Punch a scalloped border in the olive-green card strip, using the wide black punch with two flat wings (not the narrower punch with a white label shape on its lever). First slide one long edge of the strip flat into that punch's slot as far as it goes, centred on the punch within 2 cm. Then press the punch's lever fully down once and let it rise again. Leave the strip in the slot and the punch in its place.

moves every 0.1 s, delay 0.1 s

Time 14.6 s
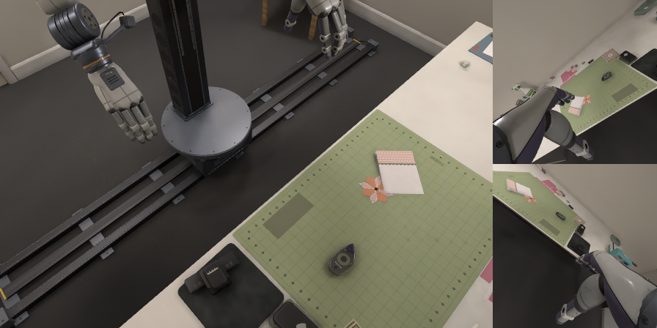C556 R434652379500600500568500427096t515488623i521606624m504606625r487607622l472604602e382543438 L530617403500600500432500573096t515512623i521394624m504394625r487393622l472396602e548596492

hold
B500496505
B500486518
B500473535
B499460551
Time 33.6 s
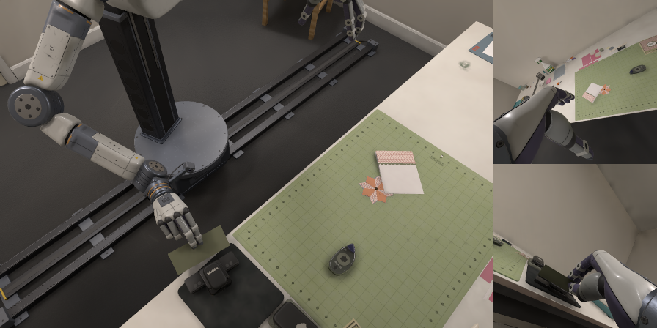C556 R466698322548550428527413458000t515540624i524551625m506552625r490542556l478542551e368657394 L541616414500600500411500545096t515512623i521394624m504394625r487393622l472396602e528596503

R503504494501499499500
R502504495501499499500
R501504496
R501504498
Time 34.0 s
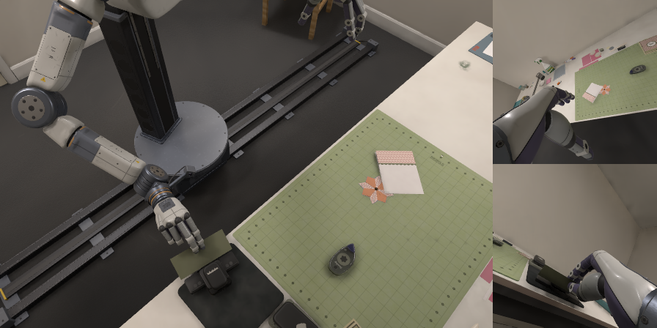C556 R467699320550550429526413457000t515540624i524551625m506552625r490542556l478542551e370658393 L541617414500600500411500545096t515512623i521394624m504394625r487393622l472396602e528596503

R501504499
R501505499
R500506500
R499506502
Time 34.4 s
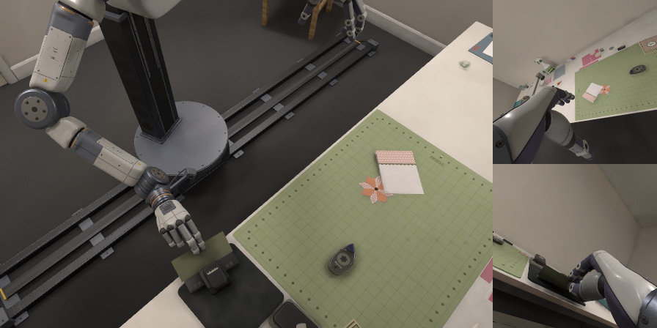C556 R468701319550550429526413457000t515540624i524551625m506552625r490542556l478542551e371659393 L541616414500600500411500545096t515512623i521394624m504394625r487393622l472396602e528596503

R498507503
R498507503
R499506502
R499505501
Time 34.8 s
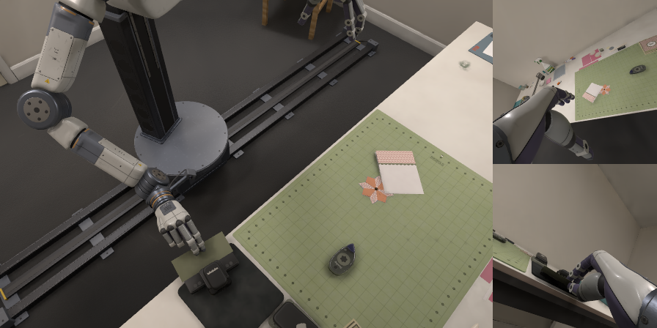C556 R467704320550550429526413457000t515540624i524551625m506552625r490542556l478542551e372660394 L541616414500600500411500545096t515512623i521394624m504394625r487393622l472396602e528596503

R500505500
R501505498
R502504497
R503503496
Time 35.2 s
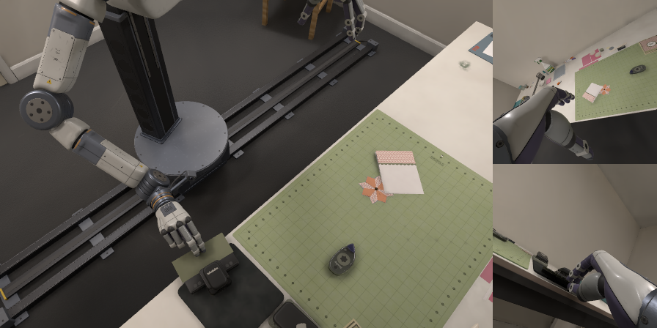C556 R467705320550550429526413457000t515540624i524551625m506552625r490542556l478542551e373661395 L541616414500600500411500545096t515512623i521394624m504394625r487393622l472396602e528596503

R503503495
R503502495
R503502495
R503502496t501509497i498496498m500496499
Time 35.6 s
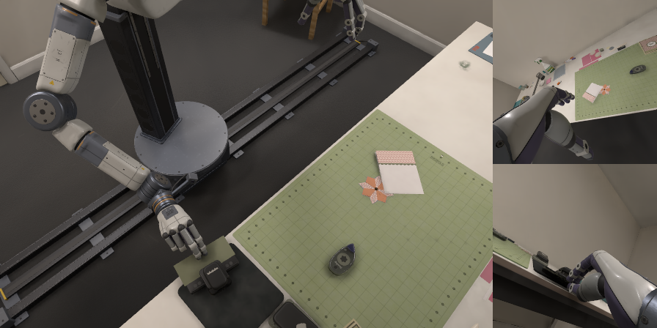C556 R468706318550550429526413457000t515539624i524551625m506552625r490542556l478542551e375662394 L541616414500600500411500545096t515512623i521394624m504394625r487393622l472396602e528596503

R502501497t500503499i499499499m500499499
R500499499t500499500i500501500m500501500
R499497500t500497500i501503500m500503500
R499496501t500495500i501505500m500505500
